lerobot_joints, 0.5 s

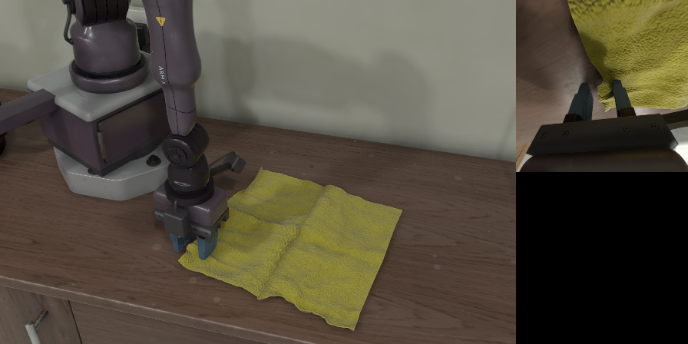R joints 19 48 2 130 -38 2 -83, 268 -82 815, 1 0 -100, 97 23 1, 34. Camera 700 -470 1392, -50 62 -61, 77 64 2
{"j1.pos": 19.1, "j2.pos": 47.8, "j3.pos": 1.9, "j4.pos": 130.1, "j5.pos": -38.5, "j6.pos": 1.8, "j7.pos": -82.5, "grip.pos": 36}

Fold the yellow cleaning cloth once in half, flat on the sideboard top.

{"j1.pos": 18.9, "j2.pos": 48.8, "j3.pos": 2.9, "j4.pos": 128.2, "j5.pos": -38.1, "j6.pos": 3.0, "j7.pos": -82.1, "grip.pos": 11}
